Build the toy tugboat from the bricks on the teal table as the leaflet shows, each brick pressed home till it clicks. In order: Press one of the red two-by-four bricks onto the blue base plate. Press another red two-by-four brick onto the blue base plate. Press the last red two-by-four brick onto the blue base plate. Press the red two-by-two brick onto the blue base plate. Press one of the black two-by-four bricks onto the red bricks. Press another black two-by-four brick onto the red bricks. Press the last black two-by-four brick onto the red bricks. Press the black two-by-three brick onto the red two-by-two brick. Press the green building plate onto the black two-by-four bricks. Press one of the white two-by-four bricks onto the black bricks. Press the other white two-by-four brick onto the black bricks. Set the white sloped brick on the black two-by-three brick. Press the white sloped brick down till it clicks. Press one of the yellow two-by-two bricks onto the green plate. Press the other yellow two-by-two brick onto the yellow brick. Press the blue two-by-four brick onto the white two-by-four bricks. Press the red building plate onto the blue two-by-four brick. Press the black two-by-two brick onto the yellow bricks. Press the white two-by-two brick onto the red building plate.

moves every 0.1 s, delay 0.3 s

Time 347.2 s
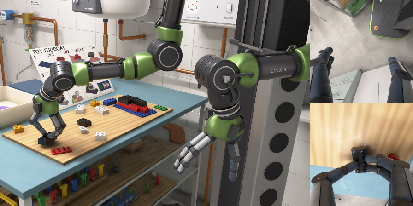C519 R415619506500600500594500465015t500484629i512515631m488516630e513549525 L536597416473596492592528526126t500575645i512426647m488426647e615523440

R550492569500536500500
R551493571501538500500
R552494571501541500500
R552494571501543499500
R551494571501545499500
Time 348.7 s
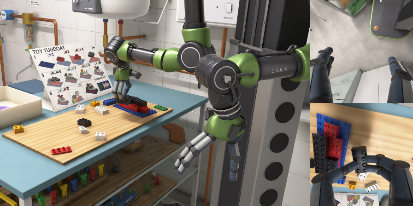C519 R476609586499600499448499414015t500484629i512515631m488516630e534548517 L536597416473596492592528526126t500575645i512426647m488426647e615523440

Rt500508496i500494497m500494497
Rt500506497m500495498
R500500501501501499500
hold
hold
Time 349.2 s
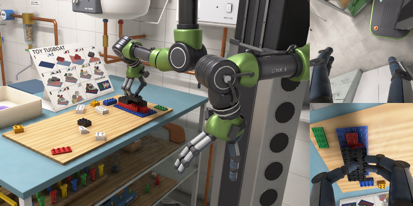C519 R483610594499600500433499426015t500484629i512515631m488516630e530549518 L536597416473596492592528526126t500575645i512426647m488426647e615523440

hold
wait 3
R500503500
R500507500500501499500
R500510500
R500511500
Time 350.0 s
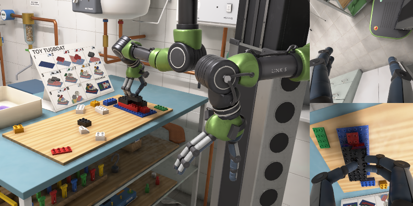C519 R483610594500600500433500426015t500484629i512515631m488515630e530549519 L536597416473596492592528526126t500575645i512426647m488426647e615523440

R500510500
R500508501
R500507501
R500506501
R501506500
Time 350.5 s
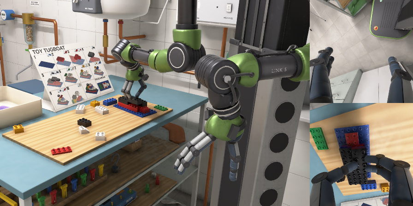C519 R483614594501600500432501427015t500484629i512515631m488515630e529549519 L536597416473596492592528526126t500575645i512426647m488426647e615523440

R500505500
R499504500
R499503501
R499505500
R500508500t500507496m500494497
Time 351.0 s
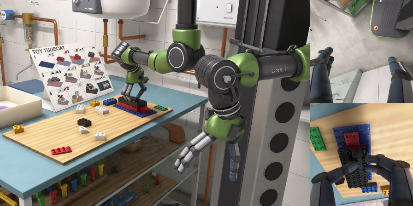C519 R483617595501600500432501427015t500484629i512515631m488515630e528549520 L536597416473596492592528526126t500575645i512426647m488426647e615523440

R500512500t500508496
R500515500499500500500t500509496i500493498m500493497
R500515499t500509496i500493498m500493497
R500513499t500509495i500492497
R500513499t500509496
